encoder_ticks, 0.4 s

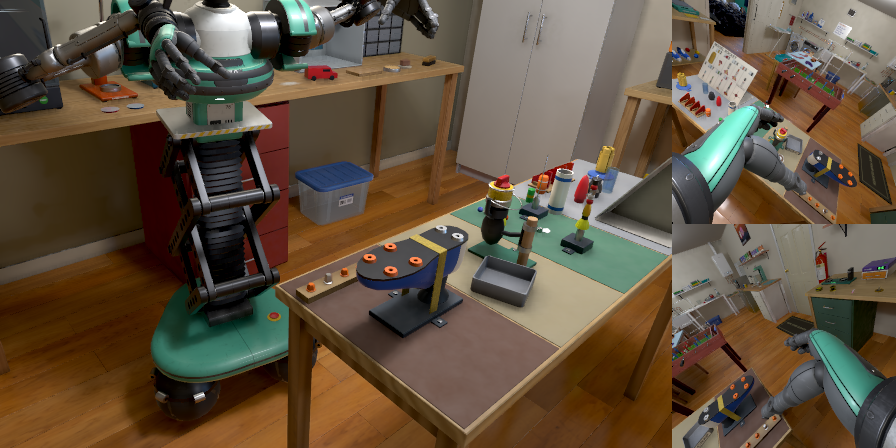R joints 62 64 -35 133 -140 79 -60, 523 -185 411, 63 56 -53, 70 -72 7, 96, tips 15 -12 123, 21 106 124, 4 106 125, -13 107 122, -28 104 102. L joints 72 114 -28 141 81 -62 123, 412 321 477, 71 -47 -53, -53 -85 4, 96, tips 15 12 123, 21 -106 124, 4 -106 125, -13 -107 122, -28 -104 102. Torso joints 263. Base. Camera 1406 -470 614, -75 47 -46, 51 86 5
2758,2777,1652,3566,452,2943,1365,96,15,-12,123,21,106,124,4,106,125,-13,107,122,-28,104,102,2865,3347,1726,3650,2966,1346,3453,96,15,12,123,21,-106,124,4,-106,125,-13,-107,122,-28,-104,102,263,0,0,2048

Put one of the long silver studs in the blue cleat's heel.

2758,2778,1652,3564,453,2941,1363,96,15,-12,123,21,106,124,4,106,125,-13,107,122,-28,104,102,2861,3342,1730,3649,2963,1343,3454,96,15,12,123,21,-106,124,4,-106,125,-13,-107,122,-28,-104,102,263,45,-36,2048
